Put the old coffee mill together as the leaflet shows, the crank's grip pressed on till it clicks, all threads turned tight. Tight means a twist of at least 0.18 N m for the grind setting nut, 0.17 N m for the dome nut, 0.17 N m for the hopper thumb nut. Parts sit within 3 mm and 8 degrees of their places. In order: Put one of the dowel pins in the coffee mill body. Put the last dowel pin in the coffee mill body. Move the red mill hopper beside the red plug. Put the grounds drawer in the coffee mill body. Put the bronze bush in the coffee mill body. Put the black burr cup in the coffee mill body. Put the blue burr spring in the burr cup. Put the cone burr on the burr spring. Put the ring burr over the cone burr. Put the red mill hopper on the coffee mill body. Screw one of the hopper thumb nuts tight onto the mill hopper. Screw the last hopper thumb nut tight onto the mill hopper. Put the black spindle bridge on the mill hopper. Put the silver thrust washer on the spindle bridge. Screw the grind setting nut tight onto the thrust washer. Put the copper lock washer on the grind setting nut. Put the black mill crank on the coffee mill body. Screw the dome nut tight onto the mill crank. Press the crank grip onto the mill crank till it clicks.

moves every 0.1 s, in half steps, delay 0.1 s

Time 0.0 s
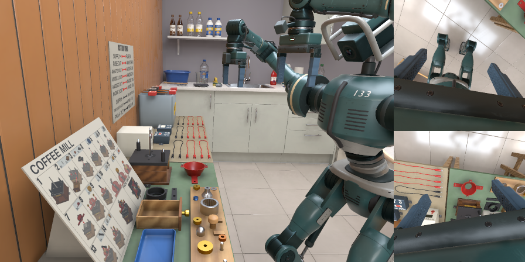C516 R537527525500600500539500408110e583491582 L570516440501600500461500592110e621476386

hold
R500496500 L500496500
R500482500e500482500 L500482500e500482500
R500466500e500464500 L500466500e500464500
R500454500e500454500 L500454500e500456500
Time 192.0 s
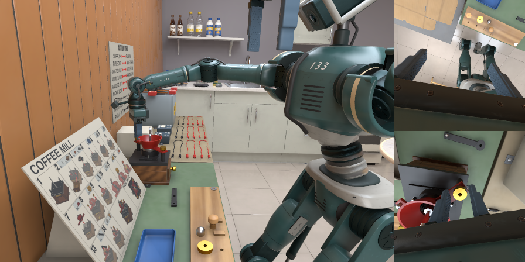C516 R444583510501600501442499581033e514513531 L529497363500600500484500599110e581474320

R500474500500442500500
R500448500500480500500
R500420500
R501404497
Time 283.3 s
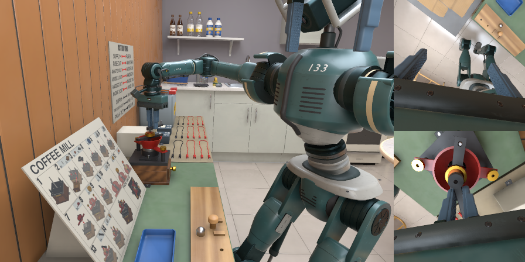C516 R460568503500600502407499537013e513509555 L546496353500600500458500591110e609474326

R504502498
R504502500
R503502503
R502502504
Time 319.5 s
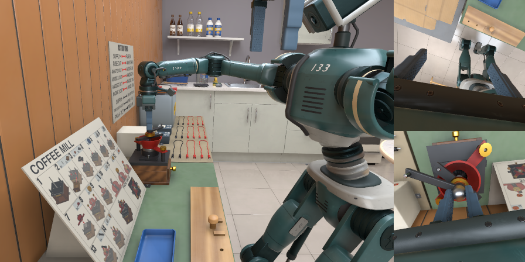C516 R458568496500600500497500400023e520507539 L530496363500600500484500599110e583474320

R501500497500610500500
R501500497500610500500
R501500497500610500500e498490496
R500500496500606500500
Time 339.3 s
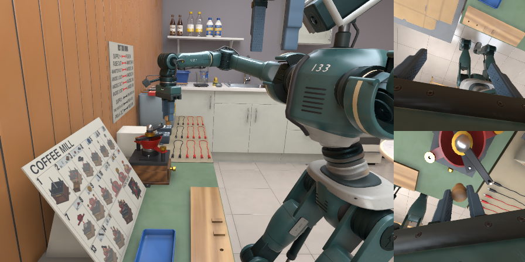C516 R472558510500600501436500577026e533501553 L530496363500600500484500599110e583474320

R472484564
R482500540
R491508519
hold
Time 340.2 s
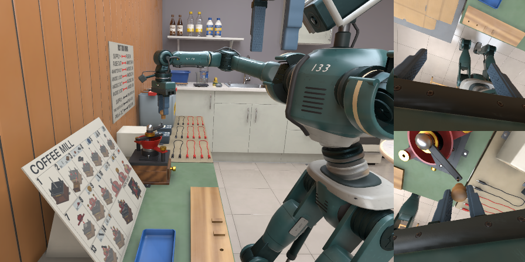C516 R468557518500600501436499577026e535502554 L530496363500600500484500599110e583474320

R496508495
R493508494
R493508494
R496508495
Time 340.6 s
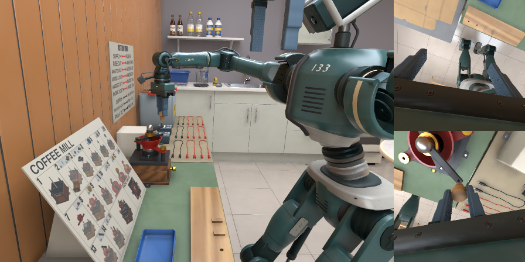C516 R467559517500600501436499577026e533502553 L530496363500600500484500599110e583474320

R498510496
R499510498
R500510500
R500510500
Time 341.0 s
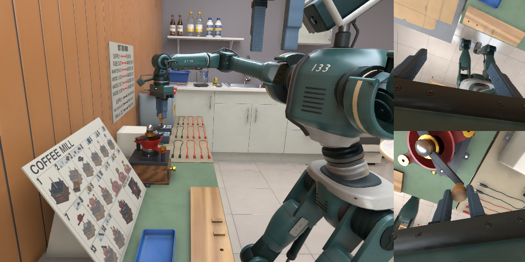C516 R467561516500600501436499577026e533503553 L530496363500600500484500599110e583474320

R500512500
R500512500
R500510500
R500510500e503496501
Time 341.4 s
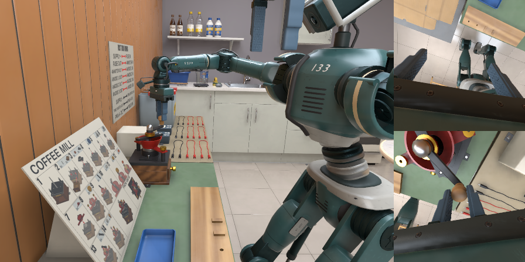C516 R467563516500600501436499577026e533504553 L530496363500600500484500599110e583474320

R500508500
hold
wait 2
R500508500
R500510500
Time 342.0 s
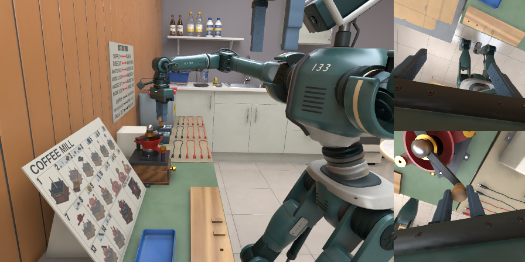C516 R467564516500600501436499577026e533503553 L530496363500600500484500599110e583474320

R500514500
R500518500
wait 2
R500512500
R500504500
R500500500
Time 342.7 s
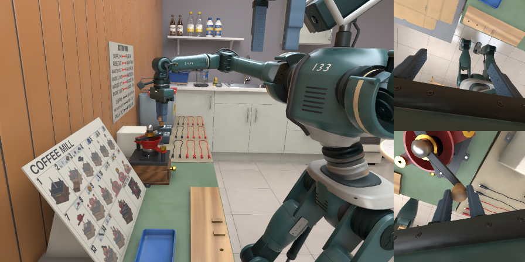C516 R467564516500600501436499577026e533503553 L530497363500600500484500599110e583474320

R500498500
hold
R500498500
R500498500
hold
R500500500
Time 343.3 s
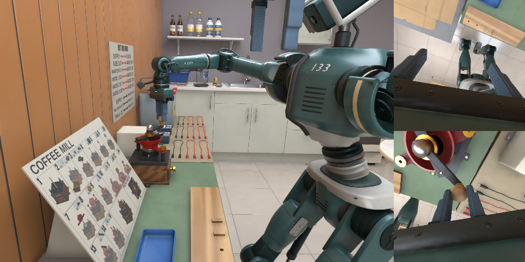C516 R467563516500600501436499577026e533503553 L530496363500600500484500599110e583474320

R500508500
R500514500
R500518500
R500522500
hold
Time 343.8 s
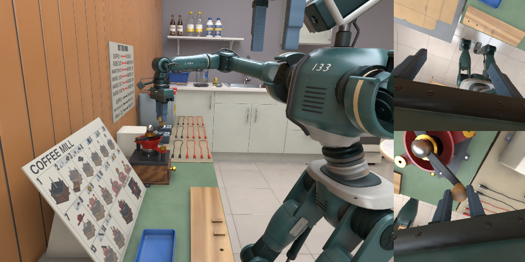C516 R467564516499600501436499577026e533503553 L531496363500600500484500599110e583474320

hold
R500512500
R500504500
R500498500
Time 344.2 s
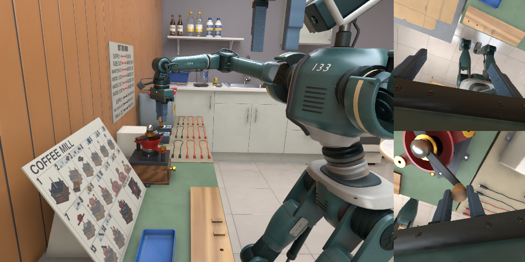C516 R467564517500600501436499577026e533503553 L530497363500600500484500599110e583474320

R500496500
hold
R500494500
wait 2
R500496500
R500498500500500500511
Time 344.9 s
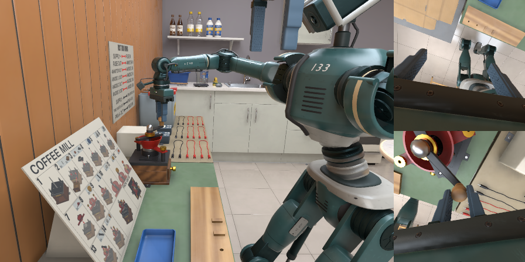C516 R467564517500600501436499577026e533503553 L530496363500600500484500599110e583474320

hold
R502500499
hold
R500500500
R500482500
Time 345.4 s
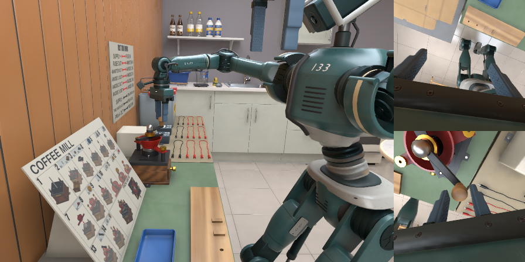C516 R467563516500600501436499577037e533503553 L530496363500600500484500599110e583474320

R500462500500500500520
R502446499
R502434499500500500540
R500432500500500500540
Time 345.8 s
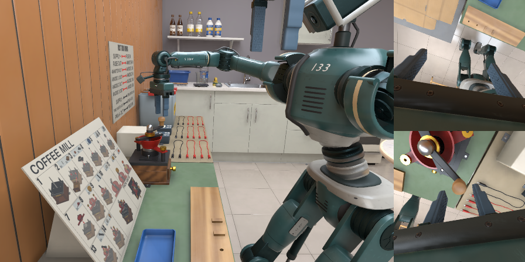C516 R467554516500600501436499577055e533500552 L530496363500600500484500599110e583474320

R500438500499500498540e501472491
R500454500499500498540
R500470500500500500532
R500484500
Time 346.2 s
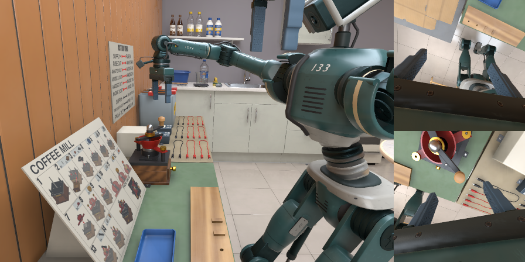C516 R467542517500600501436499577095e533496551 L530496363500600500484500599110e583474320

hold
hold
hold
hold
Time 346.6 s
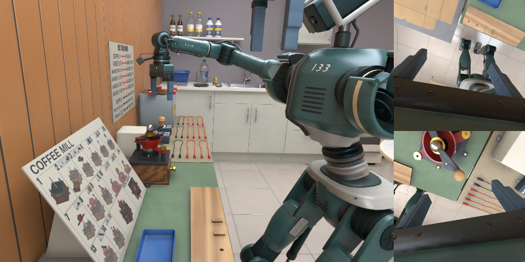C516 R467541516500600501436499577109e533496551 L530496363500600500484500599110e583474320

hold
hold
hold
hold
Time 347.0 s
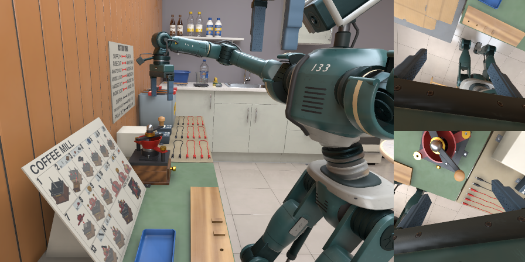C516 R467541516500600501436499577109e533496551 L530496363500600500484500599110e583474320

hold
hold
hold
hold
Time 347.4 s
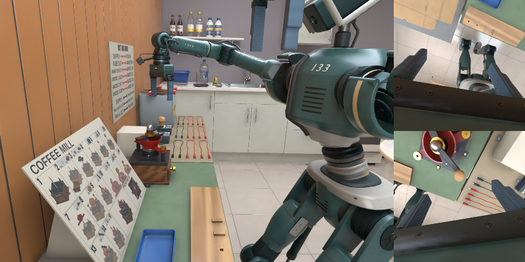C516 R467541516500600501436499577109e533496551 L530496363500600500484500599110e583474320

done
